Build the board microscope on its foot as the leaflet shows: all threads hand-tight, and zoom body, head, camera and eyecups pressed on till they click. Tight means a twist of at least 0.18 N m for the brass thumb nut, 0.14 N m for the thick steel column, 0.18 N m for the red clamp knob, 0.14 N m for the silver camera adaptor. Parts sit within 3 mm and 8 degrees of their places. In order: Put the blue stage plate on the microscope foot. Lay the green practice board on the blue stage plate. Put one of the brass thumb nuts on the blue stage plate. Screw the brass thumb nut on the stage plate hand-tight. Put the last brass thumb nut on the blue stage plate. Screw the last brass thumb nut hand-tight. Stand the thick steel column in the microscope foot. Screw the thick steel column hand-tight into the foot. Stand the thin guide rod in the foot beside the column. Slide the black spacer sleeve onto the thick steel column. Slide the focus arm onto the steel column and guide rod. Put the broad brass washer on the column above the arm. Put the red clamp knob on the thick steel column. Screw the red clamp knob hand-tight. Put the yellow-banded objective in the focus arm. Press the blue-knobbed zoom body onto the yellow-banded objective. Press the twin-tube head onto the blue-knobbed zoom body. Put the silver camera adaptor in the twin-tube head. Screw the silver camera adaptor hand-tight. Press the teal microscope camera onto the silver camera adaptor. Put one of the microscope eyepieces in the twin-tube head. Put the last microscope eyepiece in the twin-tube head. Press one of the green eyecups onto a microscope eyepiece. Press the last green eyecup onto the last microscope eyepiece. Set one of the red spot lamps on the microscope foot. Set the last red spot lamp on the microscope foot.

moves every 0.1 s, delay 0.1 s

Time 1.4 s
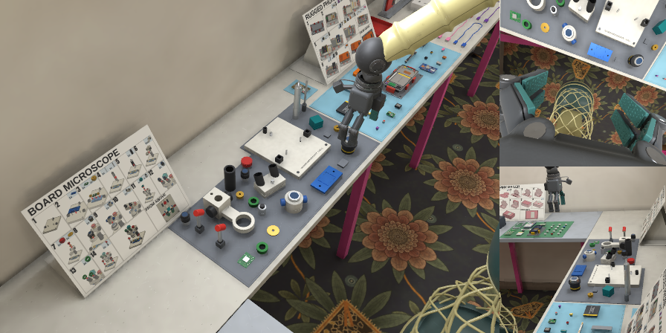C547 R572718491500600500560500580112e671593491

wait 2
R501500501 B500500502
R501500502 B500500504
R502499503500501500500 B500500506
R502499504 B500500508
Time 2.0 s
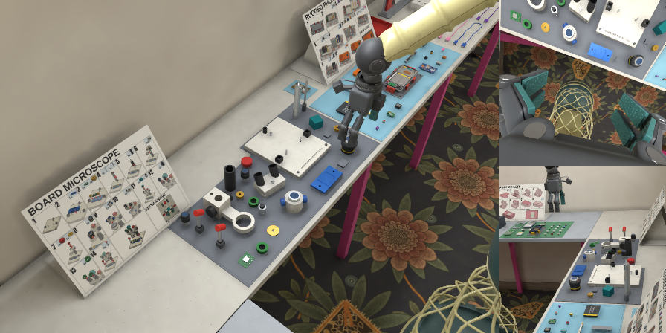C547 R571718490500600500560500580112e671593491

R503500505500501500500 B500500510
R504501506500502500500 B500500512
R505500508500502500500 B500500514
R507500510500502500500 B500500515
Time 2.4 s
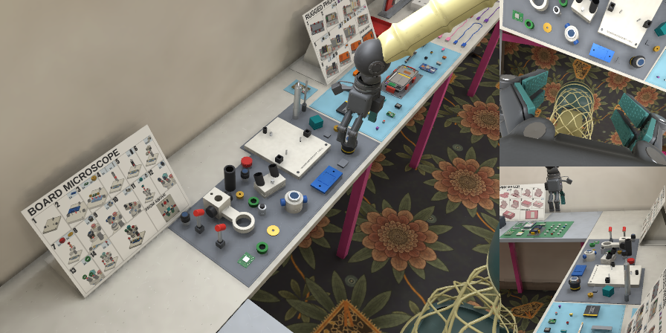C547 R570718489499600500559500581112e669593491

R508500512500503500500 B500500516
R508500514500503500500 B500500518
R508499515500503500500 B500500519
R510500516501504500500 B500500520
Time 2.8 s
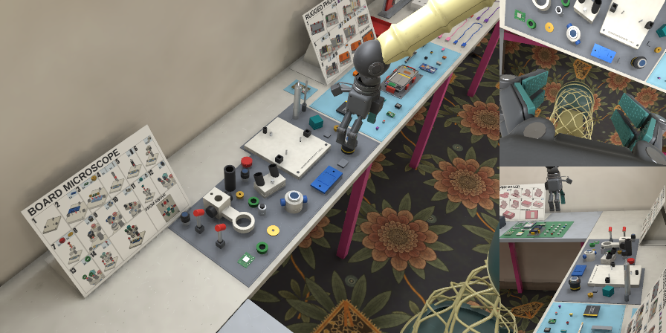C547 R570718488499600500558500582112e668592491

R511500517501504500500 B500500521
R511500518500504500500 B500500523
R511499520500504499500 B500500523
R512500521500504499500 B500500523
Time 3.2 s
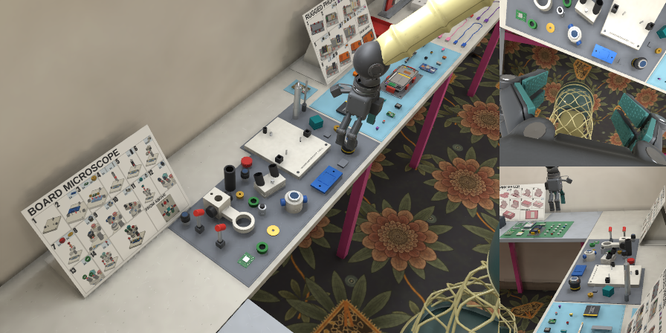C547 R569718487499600500557500582112e667591491

R513500521500505500500 B500500524
R513500521500505500500e512498509 B500500525
R513499521501505500500e512498509 B500500524
R513500522501505500500e512497508 B500500524
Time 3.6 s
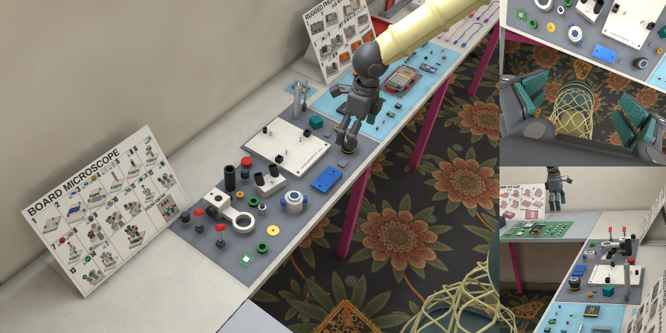C547 R569718487499600500557500582112e666590493

R514500522500504500500e511497507 B500500524
R513500522500504500500e511498507 B500500523
R513500522501505500500e511498507 B500500523
R513500522501505499500e511498506 B500500522
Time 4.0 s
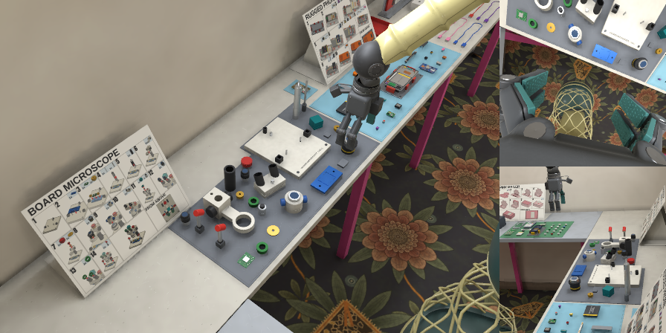C547 R569719487499600500557500582112e665589494

R512499521500505499500 B500500521
R512499520500504500500 B500500520
R512500519500504500500 B500500519
R512500517500504500500 B500500518
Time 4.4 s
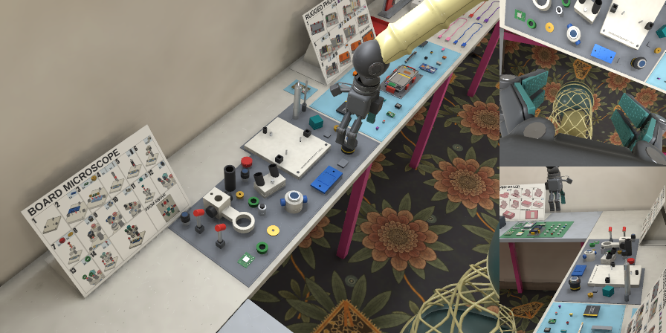C547 R570718488499600500558500582112e665588495

R510499517501504500500 B500500516
R510499516501504500500 B500500514
R509500515500504499500 B500500513
R508500513500503500500 B500500511
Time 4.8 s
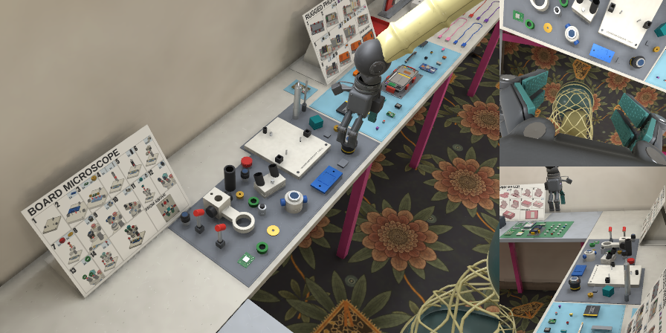C547 R571718489500600500559500581112e665587495

R507500512501502500500 B500500509
R507500510501502500500 B500500507
R505500508500502500500 B500500506
R504500507
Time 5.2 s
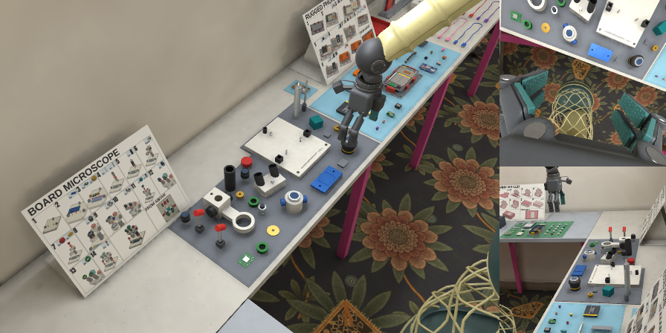C547 R571718490499600500560500580112e666587496

R503500505500501500500
R503500504
R502499502
R501499501
